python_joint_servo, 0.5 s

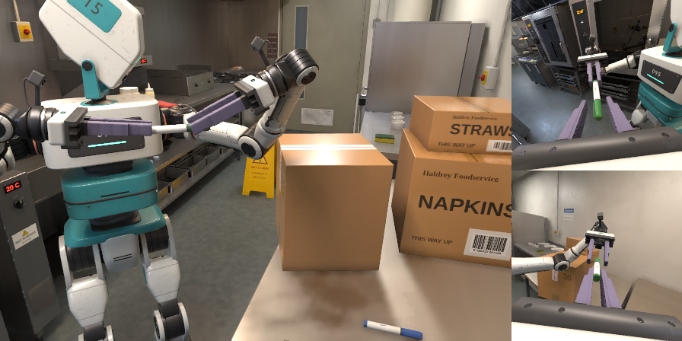R joints 66 27 -33 110 -87 55 -8, 461 57 509, 21 97 -11, 98 -21 0, 15. L joints 84 28 -19 62 -65 115 -44, 483 155 511, -19 -88 -43, -98 21 0, 46. Torso joints 351. Camera 1211 -69 695, -83 42 -36, 45 89 0
right.servo_j([1.152, 0.479, -0.583, 1.927, -1.517, 0.959, -0.142])
right.gripper.move(0.015)
left.servo_j([1.459, 0.489, -0.333, 1.079, -1.132, 2.009, -0.772])
left.gripper.move(0.046)
torso.move(0.351)

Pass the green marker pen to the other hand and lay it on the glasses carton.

right.servo_j([1.152, 0.480, -0.585, 1.928, -1.517, 0.957, -0.142])
right.gripper.move(0.000)
left.servo_j([1.551, 0.538, -0.430, 1.006, -1.068, 2.003, -0.793])
